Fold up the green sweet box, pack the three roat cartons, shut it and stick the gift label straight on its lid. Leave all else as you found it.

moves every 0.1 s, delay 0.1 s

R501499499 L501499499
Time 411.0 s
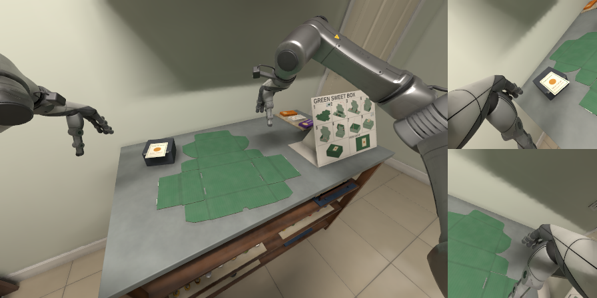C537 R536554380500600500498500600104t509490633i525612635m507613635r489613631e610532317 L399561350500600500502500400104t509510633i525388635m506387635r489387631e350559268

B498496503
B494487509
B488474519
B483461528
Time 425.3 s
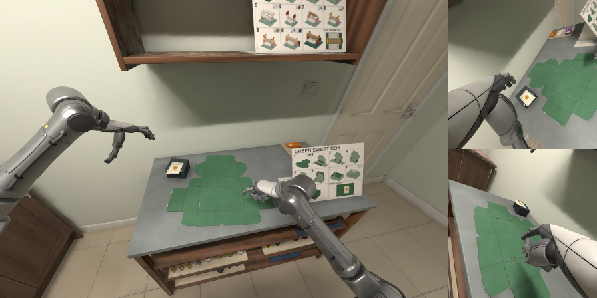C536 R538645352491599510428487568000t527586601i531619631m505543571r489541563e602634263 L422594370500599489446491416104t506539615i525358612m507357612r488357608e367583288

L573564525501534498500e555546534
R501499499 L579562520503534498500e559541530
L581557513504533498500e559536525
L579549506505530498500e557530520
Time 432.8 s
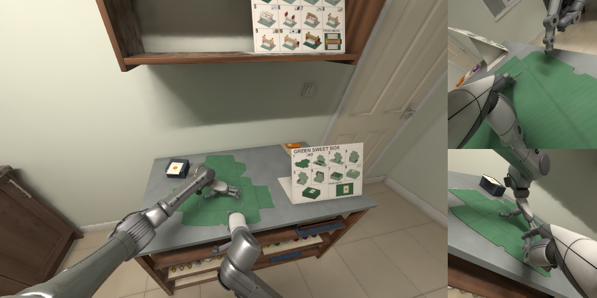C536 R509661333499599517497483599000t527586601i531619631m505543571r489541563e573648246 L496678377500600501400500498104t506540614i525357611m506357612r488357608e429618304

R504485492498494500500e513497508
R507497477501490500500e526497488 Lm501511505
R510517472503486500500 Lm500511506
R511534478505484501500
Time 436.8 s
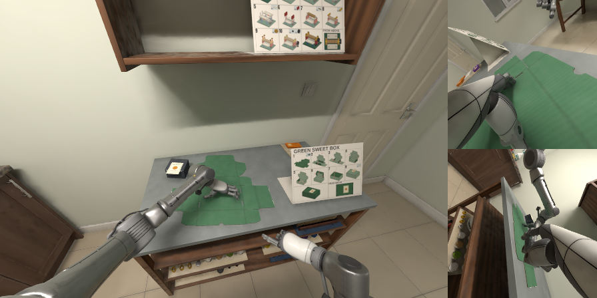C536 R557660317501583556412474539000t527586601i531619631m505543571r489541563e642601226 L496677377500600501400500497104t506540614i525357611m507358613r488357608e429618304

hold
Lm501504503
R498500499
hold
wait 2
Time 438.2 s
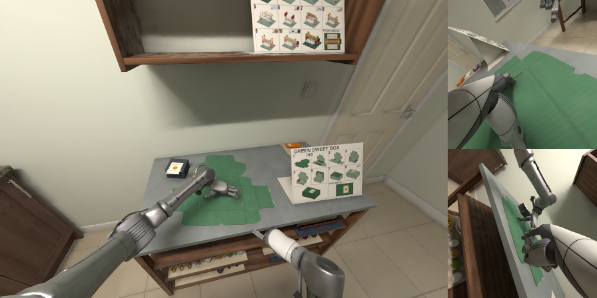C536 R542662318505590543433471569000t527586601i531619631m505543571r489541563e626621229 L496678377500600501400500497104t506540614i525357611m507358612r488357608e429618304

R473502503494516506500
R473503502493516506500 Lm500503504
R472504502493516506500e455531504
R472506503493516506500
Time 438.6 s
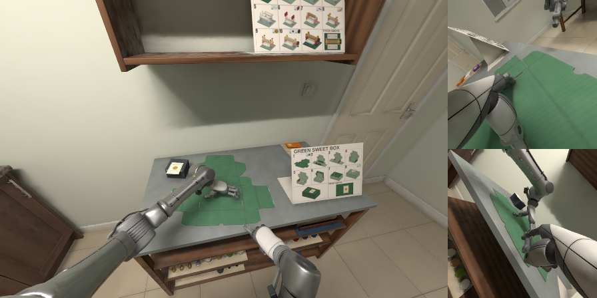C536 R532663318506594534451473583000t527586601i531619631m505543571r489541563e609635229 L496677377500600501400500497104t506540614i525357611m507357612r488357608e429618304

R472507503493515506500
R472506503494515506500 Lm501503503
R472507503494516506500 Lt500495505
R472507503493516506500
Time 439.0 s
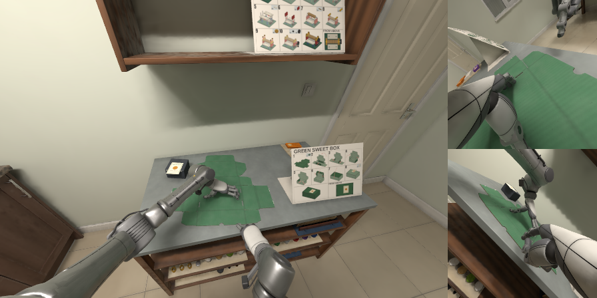C536 R519667319503597523476479595000t527586601i531619631m505543571r489541563e588645229 L496677377500600501400500497104t506540614i525357611m506357613r488357608e429618304

R472507503493516506500e451513503
R474507503494515506500e462508509 Lm501503502
R483512502496509504500e485503513
R494516502e502500509
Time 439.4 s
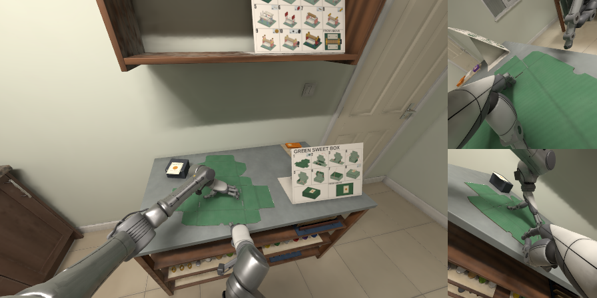C536 R509670320499599514496486599000t527586601i531619631m505543571r489541563e573648232 L496678377500600501400500497104t506540614i525357611m506357612r488357608e430618304

R500516502e506499503
R501513501500500500500e503499500
R500508502
R500504504
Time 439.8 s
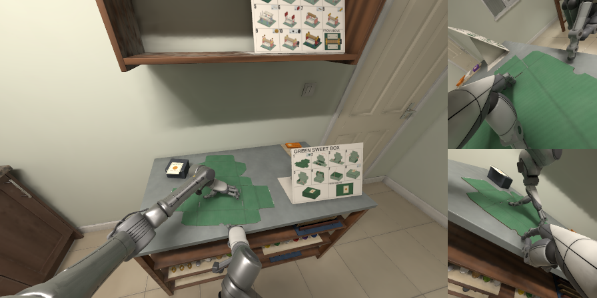C536 R509676321499599514497486599000t527586601i531619631m505543571r489541563e575648232 L496678377500600501400500497104t506540614i525357611m507357612r488357608e429618304

R500501506
R500500506
R500500506
R500500506
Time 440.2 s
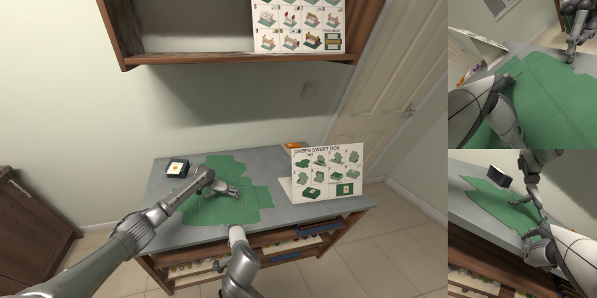C536 R509676323499599514497486599000t527586601i531616632m505543571r489541563e574648234 L496678377500600501400500497104t506540614i525357611m506357612r488357608e429618304

Lm501503503
Ri500505498
hold
Ri500507497
R500502502500500500500i500508497
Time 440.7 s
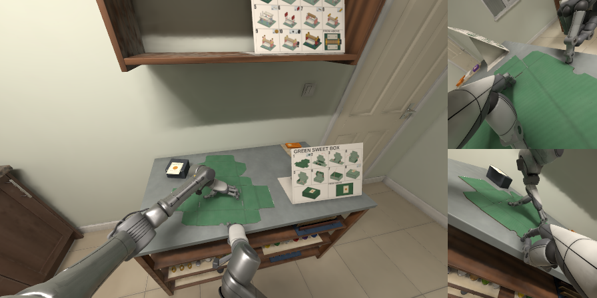C536 R509676324499599514496486599000t527586601i531613633m505543571r489541563e574648235 L496678377500600501400500498104t506539614i525357611m506357612r488357608e430618304

R501504502505501500500i500509497 Lt500494504
R501506502511501500500
R501507502515501500500
R501507503516500500500i500512496e510498488
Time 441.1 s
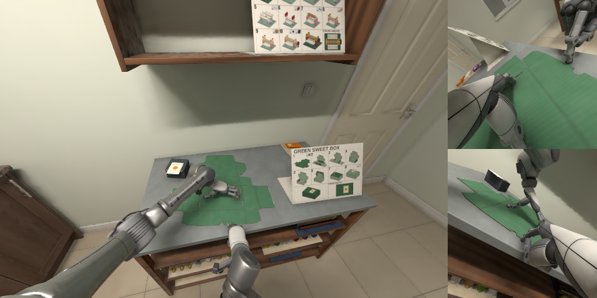C536 R509677325499596527497473596000t527586601i531611633m505543571r489541563e576648230 L496678377500600501400500497104t506539614i525357611m506357612r488357608e430618304

R501505503517500501500i500513495e510498490 Lm502503504
R500503504517500501500i500514495e508498492
R500501505515500501500i500515495e505498495
R500498506513501501500i501517494e504499500
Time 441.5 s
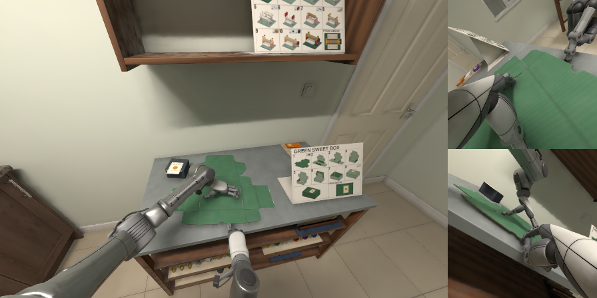C536 R509678327498586550497450586000t527586601i529612633m505543571r489541563e580647227 L496677378500600501400500497104t506539615i525357611m506356613r488357608e429618304

R500495508510501501500i501518494e503500504
R500492509507500501500i502518493 Lm503504503
R499491508504500500500i501508497
R499491505502500500500i500494502
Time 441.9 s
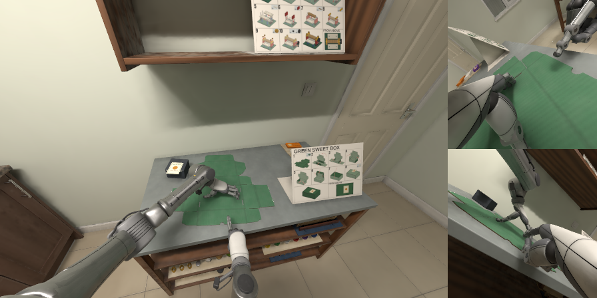C536 R509675329498581558498442581000t527586601i531628627m505543571r489541563e581647228 L496677377500600501400500497104t506539614i525357611m506356612r488357608e429618304

R500493503i500492504 Lm502505503
R500497502i500493503
Ri500496501
Lm502505503
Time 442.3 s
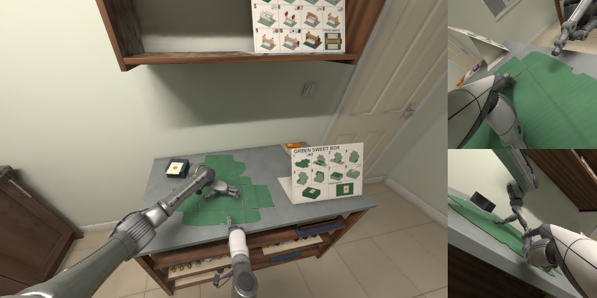C536 R509674330498581558498442581000t527586601i531619631m505543571r489541563e580647228 L496677377500600501400500497104t506539614i525357611m506356612r488357608e429618304

R500499499i500499500
R502497495496498500500 L499508492m502506503
R503495490491497499500 L499508488t500494505
R505493485487495498500 L499508484m503506503
R505491480484494498500 L499508482
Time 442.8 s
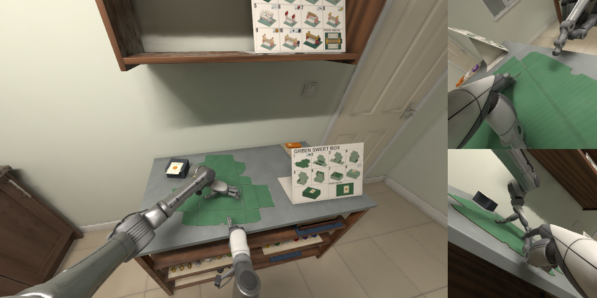C536 R510672326496587549494451587000t527586601i531619631m505543571r489541563e582646226 L496677374499600501400500498104t506540614i525357611m506357611r488357608e428620302

R506491479482494498500 L499508483
R505491480482494498500 L499508485m503506504
R504492483485494498500e510498512
R503494486488495498500 L499508493
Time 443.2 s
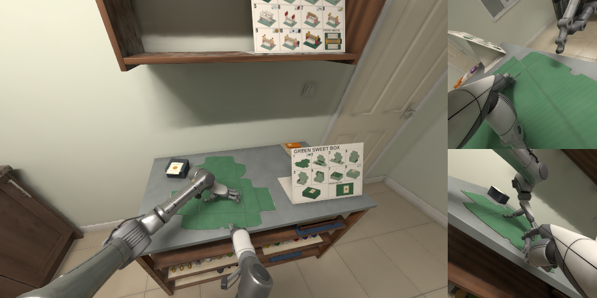C536 R512670318495596529485471594000t527586601i531619631m505543571r489541563e586645227 L496677371499600501400499498104t506540614i525357611m506357611r488357608e426622299

R503497492
R501498497497499499500 Lm503506505
R500499499499500500500
R499499500
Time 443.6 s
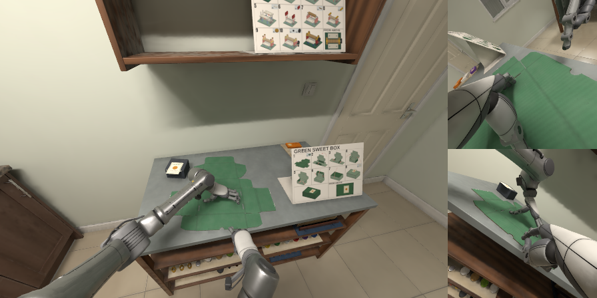C536 R513669315496598520481479596000t527586601i531619631m505543571r489541563e587645229 L496677370500600501400500498104t506540614i525357611m506357612r488357608e426622299

R499500499500500500500
R499501494500497500500 L498508490
R500502488499494500500 L496508484
R499503482499491500500 L494508478
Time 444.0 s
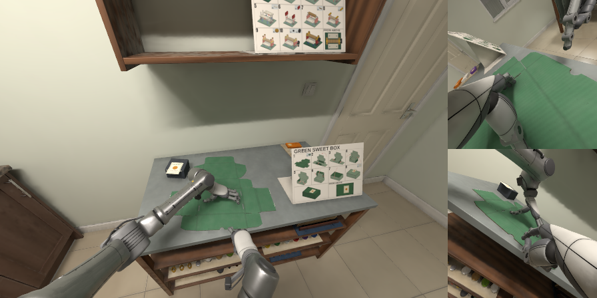C536 R512669313495598520479479596000t527586601i531619631m505543571r489541563e589644228 L496677369500600501400500498104t506540614i525357611m506357612r488357608e424623297

R499504478499489499500 L492509475m503506504
R498505477499487499500 L492509474
R498505477498487500500 L492508474
R498505481498489500500 L493509477
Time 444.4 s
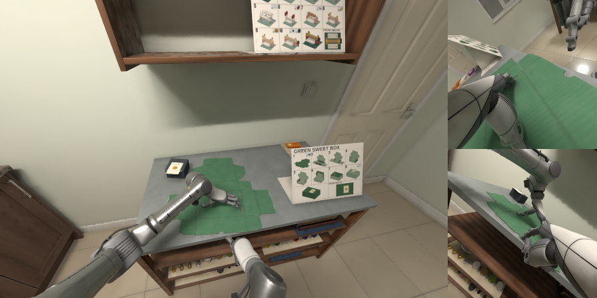C536 R512671305493598518464481591000t527586601i531619631m505543571r489541563e598641226 L494677361500600502400500499104t506539614i525357611m507357612r488357608e419627291

R499503485499492500500e516492502 L494509482
R499501491
R500500496500498500500 L497508496
hold
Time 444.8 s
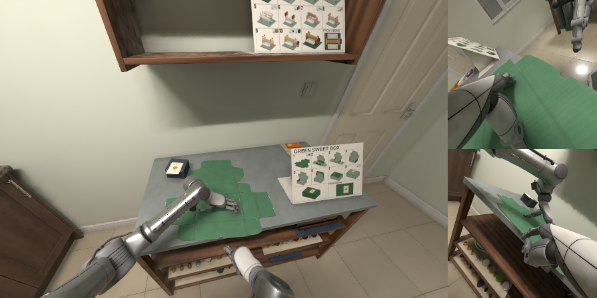C536 R511672300491598516455482588000t527586601i531619631m505543571r489541563e602639226 L493678357500600502400500499104t506540614i525357611m507357612r488357608e417628289

hold
Lm501507504
Lm500507504
L498509497
R499500500 L497508494
L497508490499502500500m499506504
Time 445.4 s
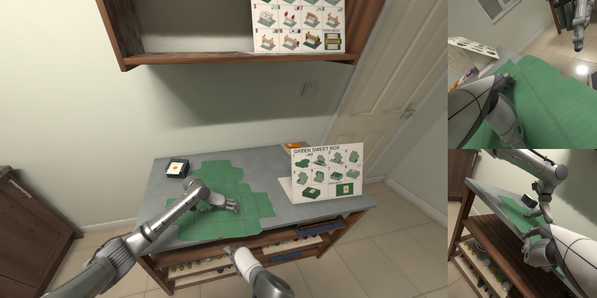C536 R511672300491598516455482587000t527586601i531619631m505543571r489541563e602639226 L493678357500600501400500498104t506540614i525357611m508357612r488357608e417629289

L496508486498503499500
L496508484498503499500
L496508484498502500500
L496507485499502500500m504506504
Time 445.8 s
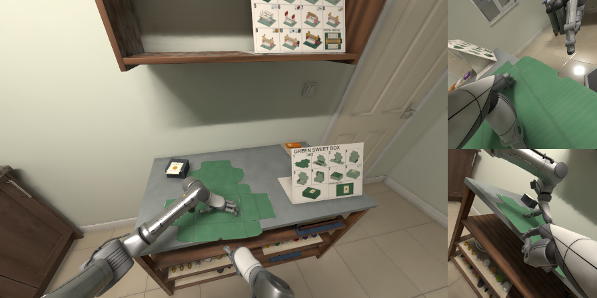C536 R511672300491598516455482587000t527586601i531619631m505543571r489541563e602639226 L492677353500600501400500502104t506540614i525357611m504357612r488357608e415629287

L497499490
L498492498m505506504
L500490510499497499500
L502494518499494499500m500498499
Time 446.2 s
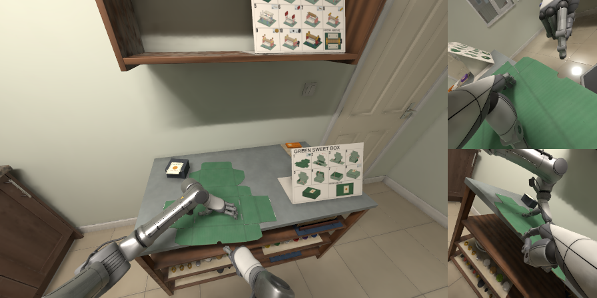C536 R511672300491598516455482587000t527586601i531619631m505543571r489541563e602639226 L491675352500600500400500502104t506534619i525357611m509363616r488357608e414629287

L502506514t500503497m498495497
L501516506500498500500t500505496m498495497
L500514500t500505496
Lm499499499
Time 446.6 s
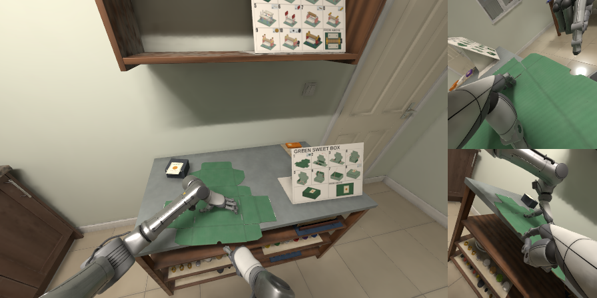C536 R511672300491598516455482587000t527586601i531619631m505543571r489541563e602639226 L493677356500600500400500498104t506540614i525357611m507357612r488357608e417628289

L497509499
hold
R500503501 Lm499501502
R501516503504500502500
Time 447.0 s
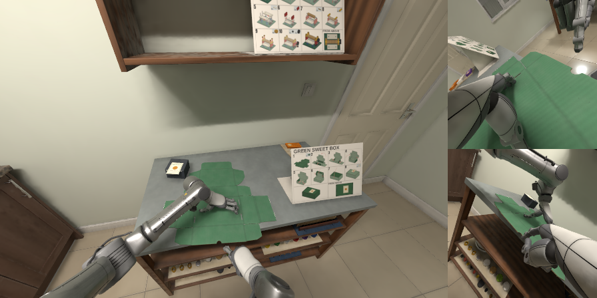C536 R511673300491598516455482587000t527586601i531619631m505543571r489541563e602639227 L493678357499600501400499498104t506540614i525357611m507356610r488357608e417628289

R502529505508499504500 Lm499501503
R501529508509498505500
R500520512507499504500 Lm499502503
R499509514504500503500
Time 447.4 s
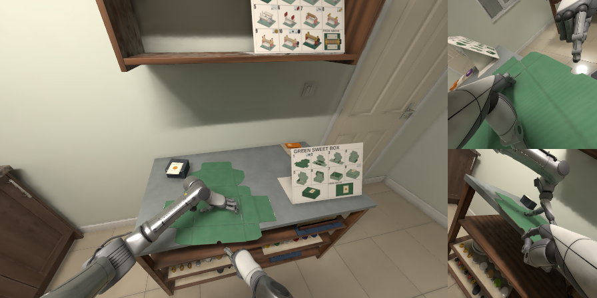C536 R512682304486596525454472584000t527586601i531619631m505543571r489541563e602638221 L493678357499600501400499498104t506540614i525357611m507356611r488357608e417628289

R498500513 Lm499502503
R498491509
R499486505 Lm498503503
R500482504e506498511
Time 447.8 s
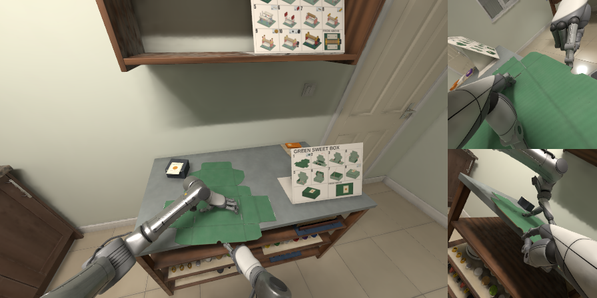C536 R511680308485595527455469584000t527586601i531616632m505543571r489541563e602639223 L493678357500600501400500498104t506540614i525357611m507356611r488357608e417628289

R500481505 Lm498503503
R499480508
R499479511i499506498
R499478515499500499500i499509497 Lm499504504
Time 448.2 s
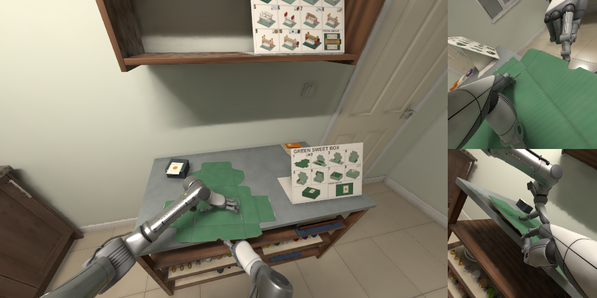C536 R511674310485595526455470584000t527586601i532611633m505543571r489541563e603638229 L493678357499600501400500498104t506540614i525357611m506356611r488357608e417628289

R499477520497500498500i498510497
R498479523495501498500i498511497
R498483525494501497500 Lm501505504
R498487527493501496500i498510496
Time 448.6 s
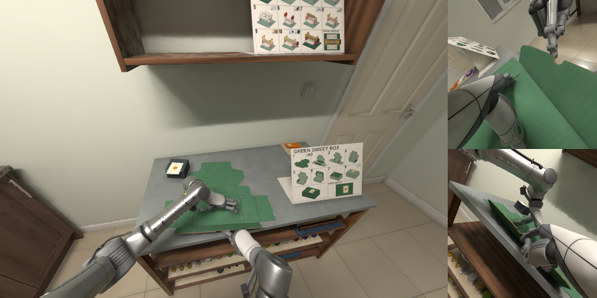C536 R511666317487597522454474585000t527586601i531615633m505543571r489541563e603638243 L492678357500600501400500498104t506540614i525357611m505356612r488357608e417628290

R498489527493501496500i498509496e494497544
R497493525494501497500i498509496e494496539 Lm501505504
R498497523495501497500 Lm502506504
R498501521i499507497
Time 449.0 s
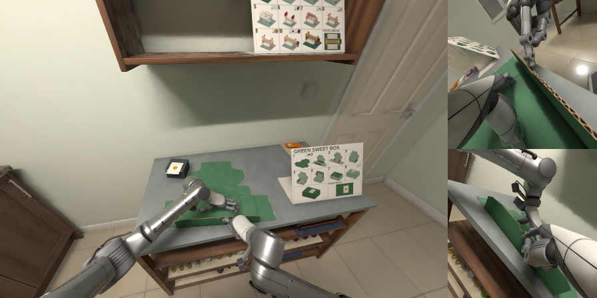C536 R510662327491599514453484587000t527586601i530619631m505543571r489541563e601636258 L493677357500600501400500498104t506540614i525357611m505356612r488357608e417628289

R499502515498500498500
R503497491498496498500 Lt500499501
R508491468499492498500 Lm502506504
R513492462504489497500i500503498
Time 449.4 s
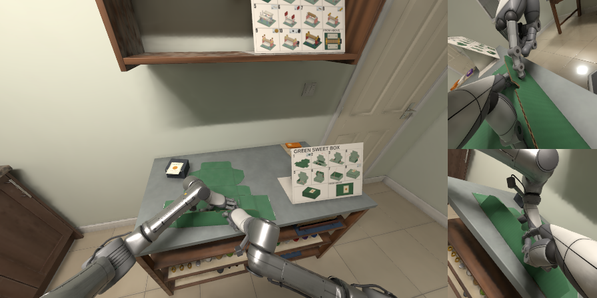C536 R512661325494599510448488584000t527586601i530623629m505543571r489541563e604635259 L493677357500600501400500498104t506540614i525357611m506356612r488357608e417628289

R518497470509488495500i501501499 Lm502507504
R520501478511487494500
R521502483512488494500i501498501
R523501487513488494500i501495502e533477481
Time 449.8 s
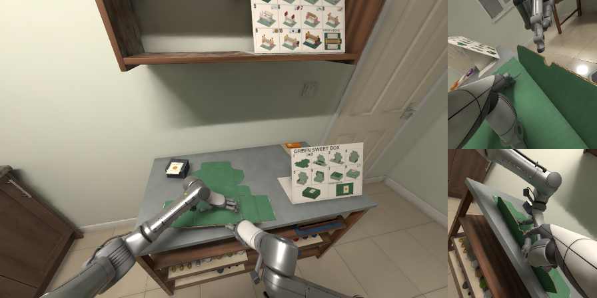C536 R520661316498597524433481571000t527586601i531624629m505543571r489541563e616629249 L492677357500600501400500498104t506540614i525357611m506356612r488357608e417628289

R527501490513488494500i500495502
R535501496512488494500i500497502
R544501502512488495500 Lm502508505
R549500506513487495500
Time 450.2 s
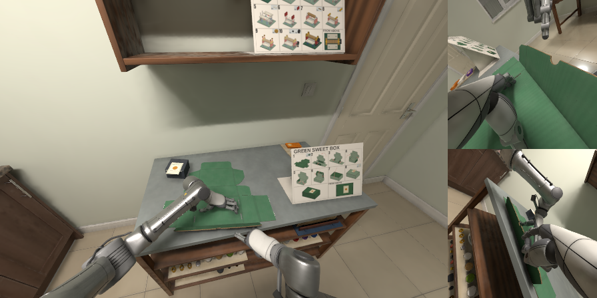C536 R532661314501592539421476557000t527586601i531619631m505543571r489541563e631616241 L492678357500600501400500498104t506540614i525357611m506356612r488357608e417628289

R549500507513488495500
R542500506511490495500
R533500505508492496500
R519500503505496497500 Lm502508505
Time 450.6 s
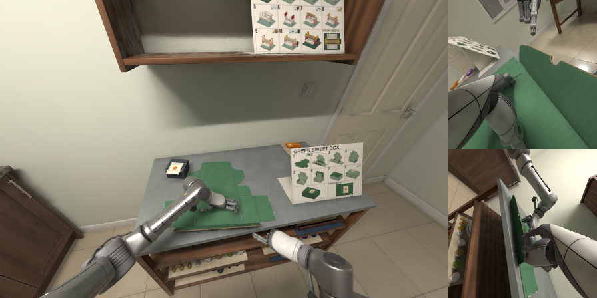C536 R552660317498584555411474538000t527586601i531619631m505543571r489541563e641601232 L492678357500600501400500498104t506540614i525357611m506357612r488357608e416628289

hold
hold
R499500501500500500500 Lm502509505
R499500500
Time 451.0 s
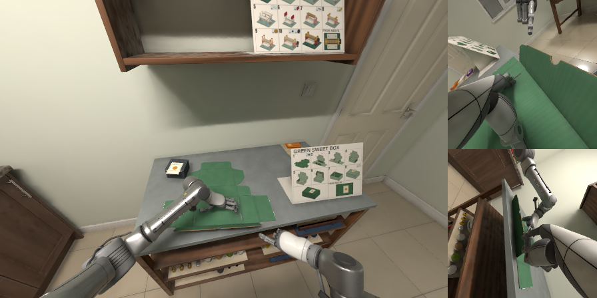C536 R554661318499583556410474536000t527586601i531619631m505543571r489541563e642601230 L492678357500600501400500498104t506540614i525357611m507357612r488357608e416628289

hold
Lm501509506
R499499500e496506494
Re491514485 Lt500498502
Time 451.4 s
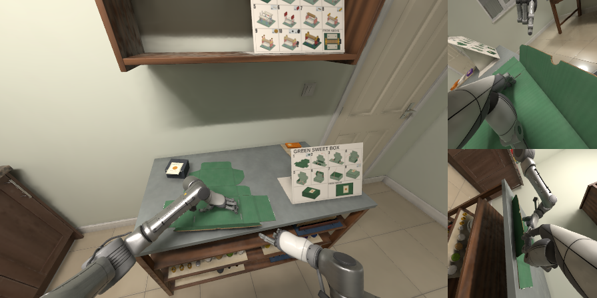C536 R554661318499583556410474536000t527586601i531619631m505543571r489541563e641602229 L492678357500600501400500498104t506540614i525357611m507357612r488357608e416628289

Re487519479
Re484520478
Re483520478
Re481520478 Lm501510506
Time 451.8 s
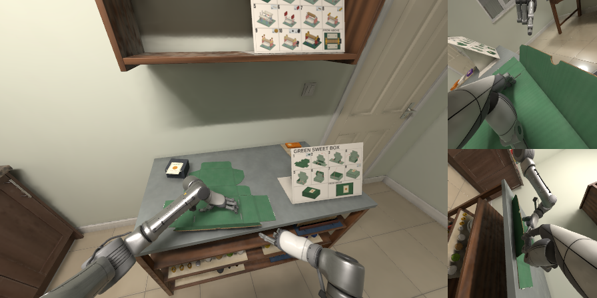C536 R554660318498583556411474536000t527586601i531619631m505543571r489541563e636609221 L492677357500600501400500498104t506540614i525357611m507357612r488357608e416628289

Re479521478
Re476522478
Re481517484
hold
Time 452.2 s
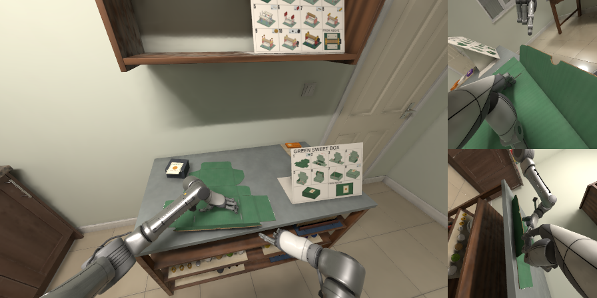C536 R553660318498583556411474536000t527586601i531619631m505543571r489541563e627617212 L492677357500600501400500498104t506540614i525357611m507357612r488357608e416628289

hold
R499500501
R498500507497500496500
R498501512495500493500
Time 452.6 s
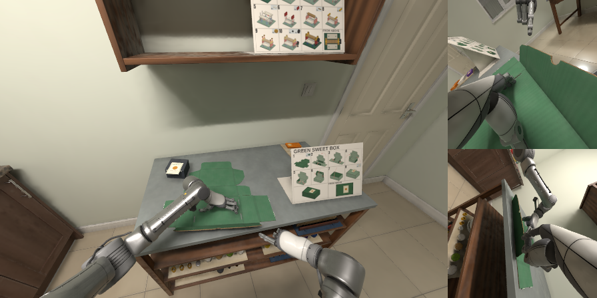C536 R553661320501584554410478537000t527586601i531619631m505543571r489541563e627618214 L492678357500600501400500498104t506540614i525357611m507357612r488357608e416628289

R497501516493499491500
R497503516493499491500
R498510518
R500516519
